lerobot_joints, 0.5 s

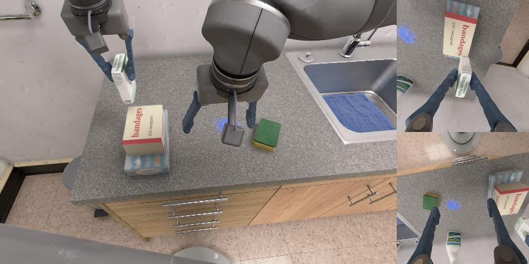R joints 119 19 -96 125 -108 93 -117, 373 11 178, 25 7 -97, -26 97 0, 124. L joints 129 54 -111 119 -109 106 -136, 463 256 212, 18 6 -98, -28 96 1, 27. Camera 93 12 509, 60 9 -80, 16 -99 0
{"right_j1.pos": 118.8, "right_j2.pos": 19.3, "right_j3.pos": -95.7, "right_j4.pos": 125.5, "right_j5.pos": -108.1, "right_j6.pos": 92.8, "right_j7.pos": -117.3, "right_grip.pos": 100, "left_j1.pos": 128.9, "left_j2.pos": 53.8, "left_j3.pos": -111.0, "left_j4.pos": 119.3, "left_j5.pos": -109.2, "left_j6.pos": 105.8, "left_j7.pos": -135.7, "left_grip.pos": 22}

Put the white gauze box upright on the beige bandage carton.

{"right_j1.pos": 118.8, "right_j2.pos": 19.3, "right_j3.pos": -95.7, "right_j4.pos": 125.5, "right_j5.pos": -108.1, "right_j6.pos": 92.8, "right_j7.pos": -117.2, "right_grip.pos": 100, "left_j1.pos": 125.4, "left_j2.pos": 52.0, "left_j3.pos": -106.4, "left_j4.pos": 132.4, "left_j5.pos": -108.3, "left_j6.pos": 102.8, "left_j7.pos": -119.8, "left_grip.pos": 20}
